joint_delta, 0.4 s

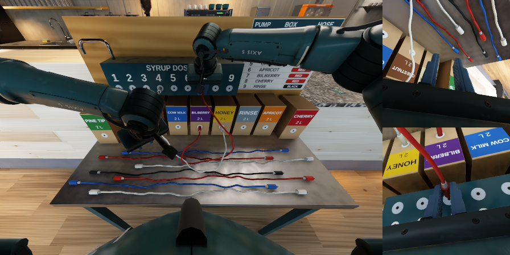R joints 112 16 -102 80 -96 76 -115, 596 -43 1072, 50 -1 -86, 0 100 -1, 14. L joints 111 33 -103 130 -99 98 -45, 387 150 996, 39 31 -87, -64 76 -2, 26. Torso joints 367. Base. Head 0 41. Camera 114 0 1303, 75 0 -66, 0 -100 0

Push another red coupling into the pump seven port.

R487482501442502492462486 L499501499498499499498500
